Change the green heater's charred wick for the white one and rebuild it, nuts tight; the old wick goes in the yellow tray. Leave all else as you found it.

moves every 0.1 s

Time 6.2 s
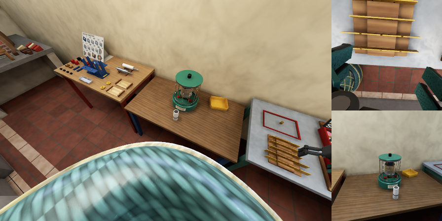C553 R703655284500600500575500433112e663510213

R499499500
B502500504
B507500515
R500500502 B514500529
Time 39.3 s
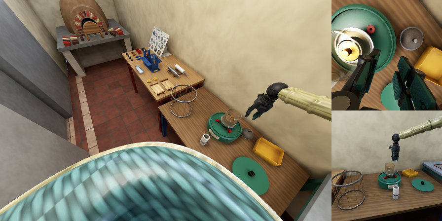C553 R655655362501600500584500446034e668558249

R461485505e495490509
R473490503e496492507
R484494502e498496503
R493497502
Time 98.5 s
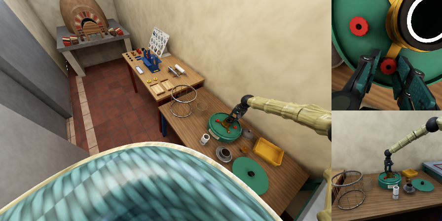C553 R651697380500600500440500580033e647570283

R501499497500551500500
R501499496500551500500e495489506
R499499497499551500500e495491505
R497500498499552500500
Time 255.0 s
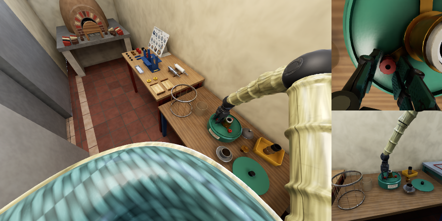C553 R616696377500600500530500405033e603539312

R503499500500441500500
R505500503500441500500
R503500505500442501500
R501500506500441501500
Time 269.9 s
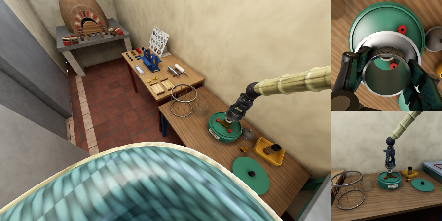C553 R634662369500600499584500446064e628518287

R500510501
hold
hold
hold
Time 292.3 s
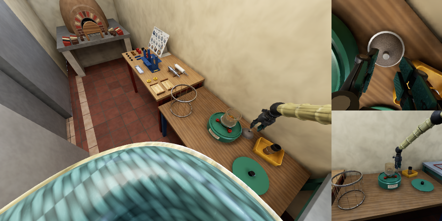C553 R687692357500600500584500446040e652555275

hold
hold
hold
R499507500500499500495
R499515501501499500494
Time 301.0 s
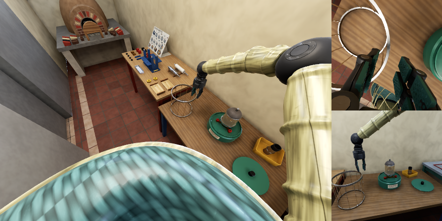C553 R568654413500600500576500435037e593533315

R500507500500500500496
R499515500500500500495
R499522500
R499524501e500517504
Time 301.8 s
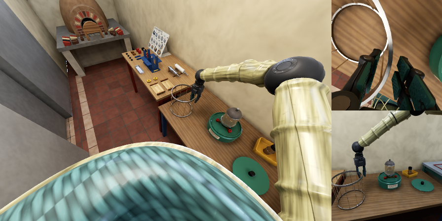C553 R567669413500600500576500435032e595546317

R499505499
R500501499
hold
R501500500500500500468
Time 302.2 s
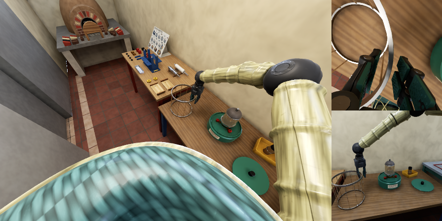C553 R567671413500600500576500435032e595547317

hold
hold
hold
hold
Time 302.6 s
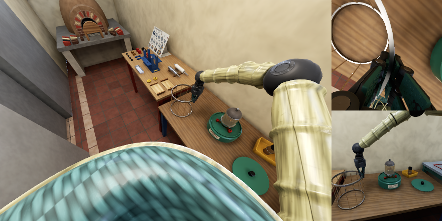C553 R568671413500600500576500435006e595547317

hold
R499492500502500502500
R499483500503500504500
R500474500503500504500
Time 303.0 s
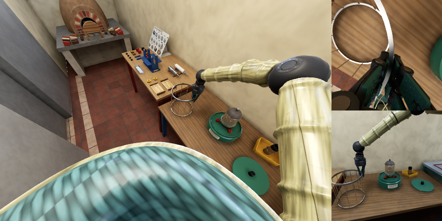C553 R568666413498600502576503435006e597544316

R501468500503500503500
R503460498e513474488
R507453496
R511450492
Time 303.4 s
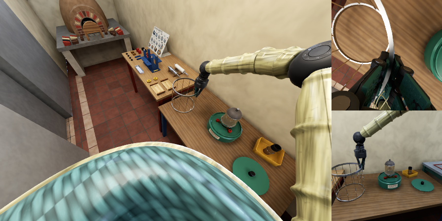C553 R569649411497600503576504435006e600533311

R517450489
R522452485e522468476
R526455482e526471473
R531460479
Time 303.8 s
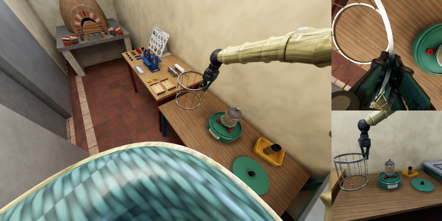C553 R579629404497600503576505435006e608518301

R534464477
R535467476
R536469475e529480467
R538470474e530483466
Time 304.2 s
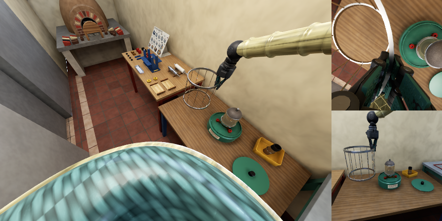C553 R595615394497600503576505435006e619507288

R538470474e527483465
R538470474e525484465
R537469474e524485464
R536470475e522486464
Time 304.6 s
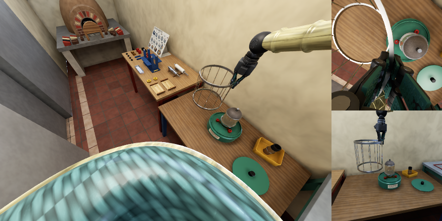C553 R611603382496600503576505435006e629500273

R537470475e521488464
R538469474e519489464
R537470474e518490464
R537470474e517491464
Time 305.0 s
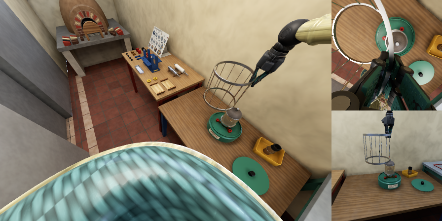C553 R627590371496600503576505435006e636494258

R537470475e516493465
R538470475e515494466
R538472474e515495466
R539480474e516499467
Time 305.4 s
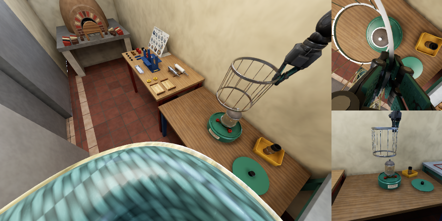C553 R643578359496600503576505435006e642491244

R537494474e516504472
R528515480e516510481
R518532488e515515491
R508541495e512517501
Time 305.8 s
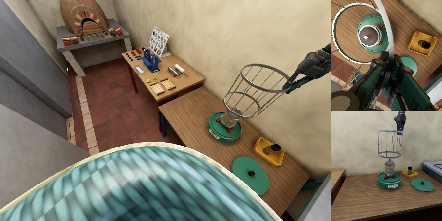C553 R655588352496600504576505435006e648494236

R501543499e510518506
R499542500e510518507
R498542499e510518508
R499543499e509519508
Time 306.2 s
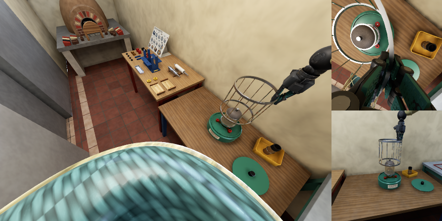C553 R655608352497600503576505435006e652502240

R500542500e508520509
R499542500e508521509
R498541500e508521509
R498541499e508521510
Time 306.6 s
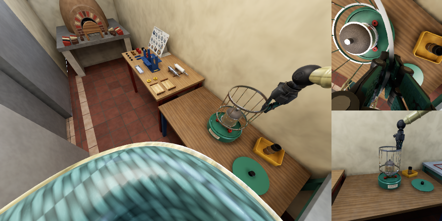C553 R655627352497600503576505435006e654510245

R499538499e507520509
R499530500e506517507
R499520500e505514504
R499508500
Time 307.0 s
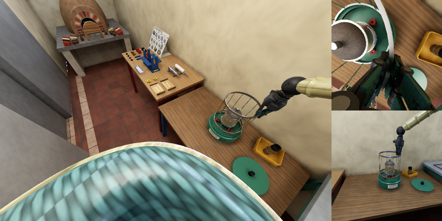C553 R655639352497600503576505435006e656516249

hold
hold
hold
R500498500502500502500
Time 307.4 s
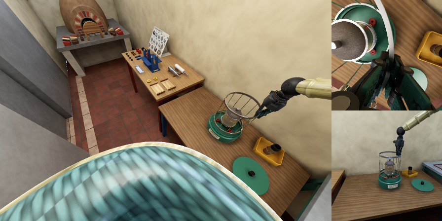C553 R655639352496600503576505435006e656517249

hold
R499502499
R498508497
R498512497
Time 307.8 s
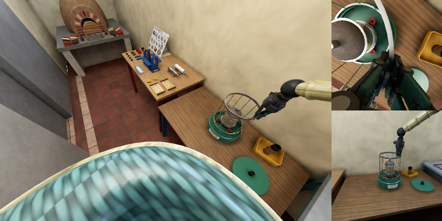C553 R655642351496600504576506435006e657518249

R498511498
R499508499
R499507500
R499507500
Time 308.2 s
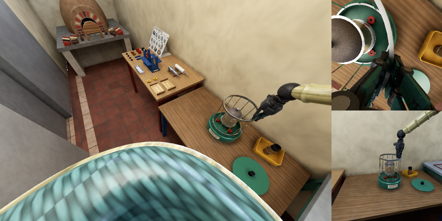C553 R655647351496600504576506435006e657520251

R499506500
R499504500
hold
hold
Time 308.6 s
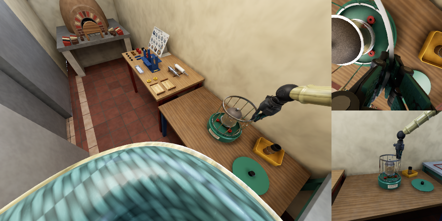C553 R655648351496600504576506435006e657521252

R500501500500500501526
hold
hold
R500500499
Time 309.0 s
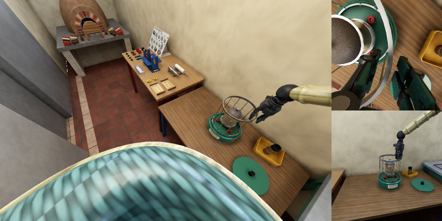C553 R655649351495600504576506435032e657521252

hold
hold
R499495501
R499485501e500494494
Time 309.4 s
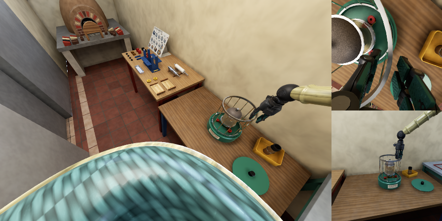C553 R654647351495600504576506435032e657521251

R500475500e500490491
R500469499e498485490
R496465502500499499504e495482492
R491462508499498499500e492481497
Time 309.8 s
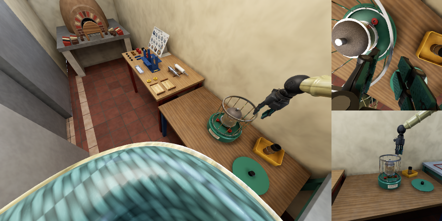C553 R653633352496600504576506436036e656515247

R482466516499497499510e488484508
R471478526499495499500e483489522
R465490530498493498508e480495532
R466496531498494498500e480499533
